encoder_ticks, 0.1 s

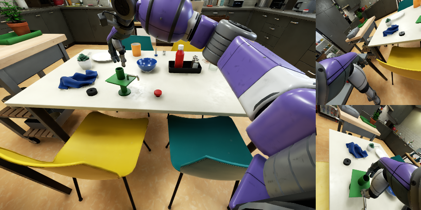R joints 131 49 -76 83 -110 77 -147, 667 -266 192, -1 0 -100, 100 0 -1, 45, tips 16 17 124, 23 77 125, 6 78 125, -10 40 65. L joints 123 69 -53 127 78 -97 53, 477 249 235, 0 0 -100, -100 0 0, 96, tips 15 12 123, 21 -106 124, 4 -106 125, -13 -107 122. Torso joints 253. Base. Head -42 43. Camera 192 -55 400, 54 -49 -68, -67 -74 0
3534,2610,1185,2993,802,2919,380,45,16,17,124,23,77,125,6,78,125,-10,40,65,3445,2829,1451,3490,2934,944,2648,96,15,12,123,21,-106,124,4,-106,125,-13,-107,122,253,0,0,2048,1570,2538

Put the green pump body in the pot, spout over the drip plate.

3515,2563,1177,2884,794,2866,326,40,16,19,124,23,76,125,7,77,125,-10,40,65,3445,2829,1451,3490,2934,944,2648,96,15,12,123,21,-106,124,4,-106,125,-13,-107,122,253,0,0,2048,1570,2538
